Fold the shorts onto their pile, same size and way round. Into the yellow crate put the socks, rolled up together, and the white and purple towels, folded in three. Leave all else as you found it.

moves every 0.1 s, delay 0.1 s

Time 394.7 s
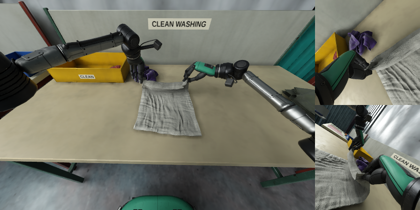C546 R542573369445579527429439534000t516538626i525551626m504548626r488547622l472549609e607559271 L481575369500598479500479402000t515462625i519447626m504451626r488453622l472451609e424525291 E500534

R502511488500493499500 L502510488494500500500
R502512489500493499500 L502511489494500500500
R502513489499493499500e499500500 L501511489494500500500
R501513490499493499500e499500501 L501512490494500500500
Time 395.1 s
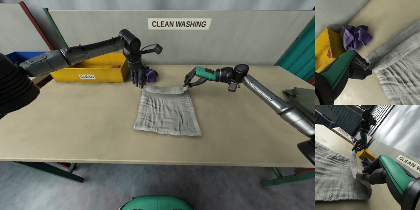C546 R542578364444580521425440527000t516538626i525551626m504548626r488547622l472549609e607560270 L481580365500596471500471404000t515462625i519447626m504451626r488453622l472451609e424527291 E500534

R501513490500493499500 L501512490495500500500
R500514490500493499500 L501513491495500500500
R501511492500494499500 L500510492496500500500
R500508494499495499500 L500509494496500500500
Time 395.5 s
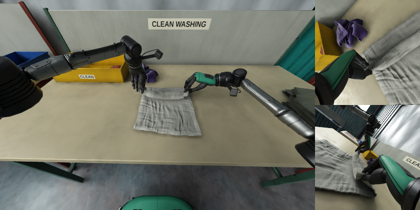C546 R543584360443581515422441520000t516538626i525551626m504548626r488547622l472549609e607561270 L482585360500593464500464407000t515462625i519447626m504451626r488453622l472451609e424529291 E500534

R500507496 L500507495
R500504498500498500500
hold
R500499499
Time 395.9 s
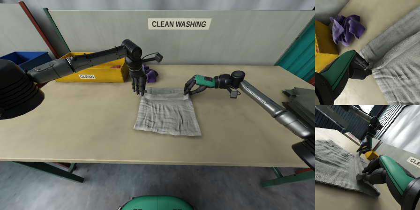C546 R543587359443581513421441517000t516538626i525551626m504548626r488547622l472549609e606562270 L482587359500592462500462408000t515462625i519447626m504451626r488453622l472451609e424530291 E500534

hold
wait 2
R501500498 L500500498498500500500
R501500495500498500500 L500500495496500500500
R501499492500496500500 L499500492494500500500
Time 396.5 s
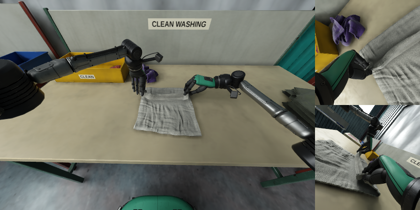C546 R543587358443581513421441517000t516538626i525551626m504548626r488547622l472549609e606562270 L482587359500592461500461408000t515462625i519447626m504451626r488453622l472451609e425530291 E500534

R501499490500495500500 L499499490492500500500
R501500489500495500500 L499500490491500500500
R501500489500494500500 L499500491490500500500
R500500492500494500500 L499501493490500500500
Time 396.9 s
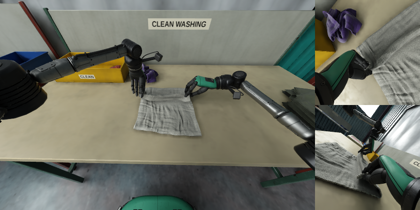C546 R543587354442581509420442512000t517538626i525551626m504548626r488547622l472549609e607562269 L482587355501588452500452412000t515462625i519447626m504451626r488453622l472451609e426531292 E500534

R500500495500494500500 L500501496490501500500
R500502498500495500500 L500502498491501500500
R500504500500495500500 L500503500493500501500
R500507501500496500500 L500507501495500501500
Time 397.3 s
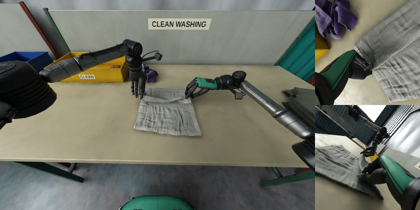C546 R544587352442581505419441506000t517538626i525552626m504548626r488547622l472549609e605562271 L482587352500580440500440420000t515462625i519447626m504451626r488453622l472451609e430532293 E500534

R499509501500497500500 L500509502496500500500
R500510503500498499500 L500510503497500500500
R499509504500498499500 L500509504498500500500
R500507505 L500507505
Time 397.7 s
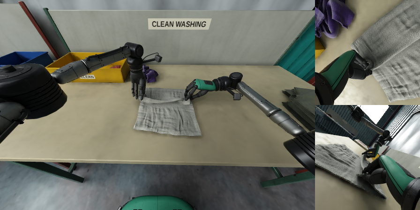C546 R543591353442581502419442502000t517538626i525552626m504548626r488547622l472549609e602563273 L481590353500576435500435424000t515462625i519447626m504451626r488453622l472451609e435534294 E500534

R500506505 L500505506
R500504505500500500500 L500503505500500500500
R500502504 L500502504
hold
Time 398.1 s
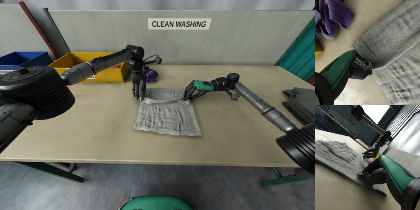C546 R543593355442581501419442501000t517538626i525552626m504548626r488547622l472549609e599563276 L481593355500576434500434424000t515462625i519447626m504451626r488453622l472451609e439535295 E500534

hold
R500500500 L500500500
hold
hold
R500498501501501501500 L500498501499500500500
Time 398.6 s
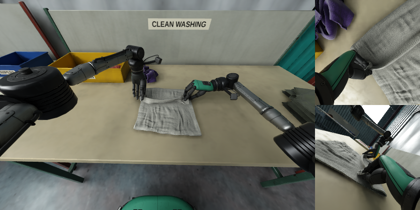C546 R543593355442581501419442501000t517538626i525552626m504548626r488547622l472549609e598563276 L481593356500576434500434424000t515462626i519447626m504451626r488453622l472451609e440535295 E500534

R500496501502502501500 L500496502
R501494502503504502500 L500493503498500500500
R501492502504505502500 L500492503498500500500
R500491502504505503500e510500491 L500491504497500500500
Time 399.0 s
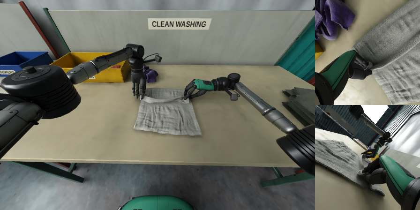C546 R544592356440580506420440503000t517538626i525552626m504548626r488547622l472549609e599563275 L481592357500574433500433426000t515462626i519447626m504451626r488453622l472451609e443535295 E500534

R500490501505505503500 L500491503497500500500
R500490501505506504500 L500491503496500500500
R500491500506507504500 L499492502496500501500
R500491498506507503500 L500492501497500501500
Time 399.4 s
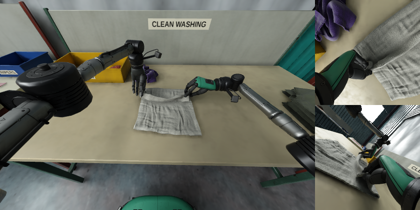C546 R543588357438577516423436505000t517538626i525552626m504548626r488547622l472549609e604564271 L481588358501571429500429429000t515462626i519447626m504452626r488453622l472451609e451533295 E500534

R501492497507507502500 L500492499498500500500
R500492497507508502500 L500493498498500500500e518496497
R499493496507508502500 L500493497498500500500e520497497
R500493496506508502500 L500494497498500500500e508498498
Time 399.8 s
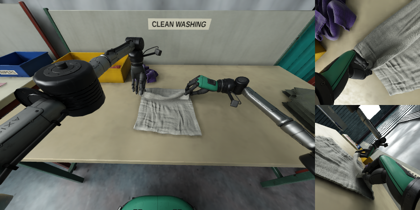C546 R544584357438573530425434507000t516538626i525552626m504548626r488547622l472549609e609566264 L481585357500568427500427432000t515462626i519447626m504452626r488453622l472451609e460532295 E500534

R500495496505507502500 L500495496e492499502
R499496496504505501500 L499496497499500500500e491499503
R499497497504504501500 L499497498499500500500e497499500
R500499498
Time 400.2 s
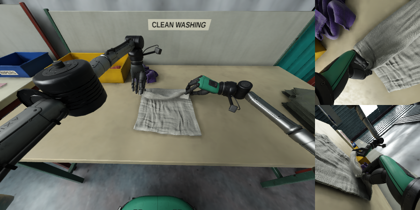C546 R543583356440569540427432508000t516538626i525552626m504548626r488547622l472549609e613567258 L481584356501567425500425433000t515462626i519447626m504452626r488453622l472451609e460532295 E500534

hold
hold
hold
hold
hold
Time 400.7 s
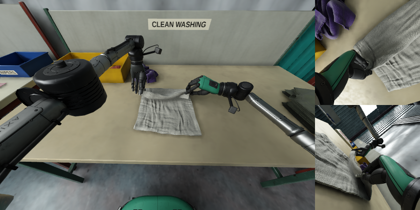C546 R543583356440568542428431508000t516538626i525552626m504548626r488547622l472549609e613567257 L481583356500566425500425434000t515462626i519447626m504452626r488453622l472451609e461531294 E500534

hold
R500499500498498499500 L500499500
R501498500497496499500 L500498501501500500500e492499501
R501498501495494499500 L500498501502500500500e483499503
R501499501493493499500 L498499500502500500500e476499503
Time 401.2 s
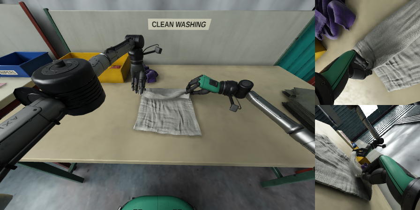C546 R544582356439570538427432508000t516538626i525552626m504548626r488547622l472549609e613567258 L481583356500567426500426433000t515462626i519447626m504452626r488453622l472451609e460531295 E500534

R501497502492492498500 L499498499502500500500
R502498502491491498500 L499498499502500500500
R502497502491490498500 L500496500503500500500
R502498502490490498500 L499497500503500500500
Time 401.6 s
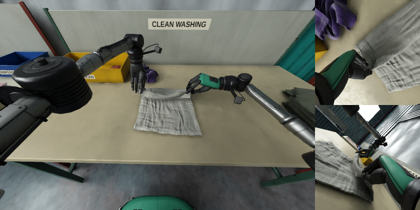C546 R544582356437575522425434507000t516538626i525552626m504548626r488547622l472549609e609564265 L481582356500569428500428431000t515462626i519447626m504452626r488453622l472451609e452531295 E500534

R502497502490490498500 L499497499503500500500
R502498502491490498500 L498497499503500499500
R502498503491490498500 L499497499503500499500
R501498503491490498500 L499497499503500500500
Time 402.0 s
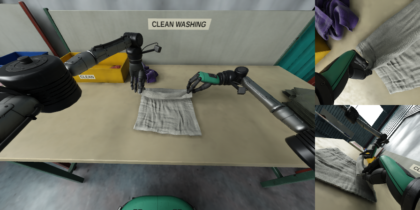C546 R545581356437578503422437505000t516538626i525552626m504548626r488547622l472549609e603561274 L481581356500573431500431427000t515462626i519447626m504452626r488453622l472451609e445530295 E500534

R501498502491491499500 L499498499502500500500
R501498501492492499500 L499498500502500500500
R501499501494493498500
R501498501496495498500 L500498500501500500500
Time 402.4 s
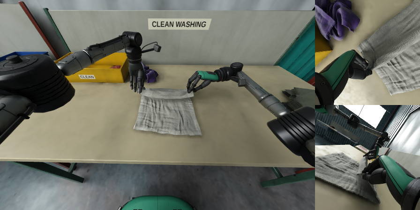C546 R546581356439578486421438502000t517538626i525552626m504548626r488547622l472549609e593555283 L480581357500575434500434425000t515462625i519447626m504451626r488453622l472451609e441529295 E500534

R500499500498497499500
R500499500
hold
hold
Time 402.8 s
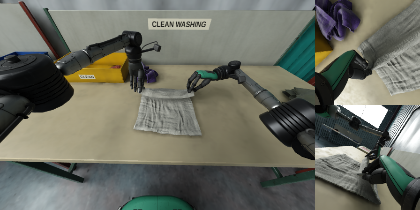C546 R546580356440578481420439501000t517538626i525552626m504548626r488547622l472549609e587552287 L480581357500575434500434425000t515462625i519447626m504451626r488453622l472451609e441529295 E500534

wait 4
R500501498 L500500498
R500502496 L500502496
R500504493 L500504495
R500505492499500501500 L500505495499500500500
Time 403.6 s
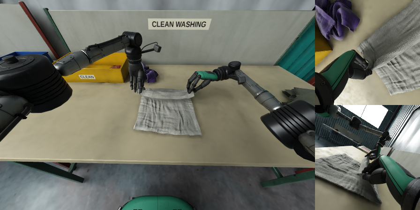C546 R546581355440578481420440501000t517538626i525552626m504548626r488547622l472549609e588553286 L480581356500575434500434425000t515462625i519447626m504451626r488453622l472451609e440529295 E500534

R500507493499499501500 L500506495498500500500
R500508495499499500500 L500507496
R500509497499499500500 L499508498499500500500
R500510499499499500500 L499509499499500500500
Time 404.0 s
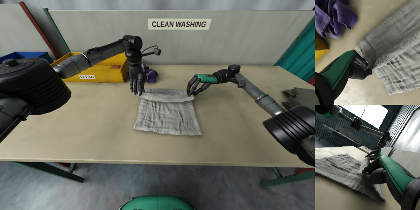C546 R546584353440578480421439501000t517538626i525552626m504548626r488547622l472549609e591555284 L480584354500574433500433426000t515462626i519447626m504452626r488453622l472451609e438531295 E500534

R500510501499499500500 L500510501
R500511502498499500500 L500511502
R500511503 L500510502
R500510503 L500510502
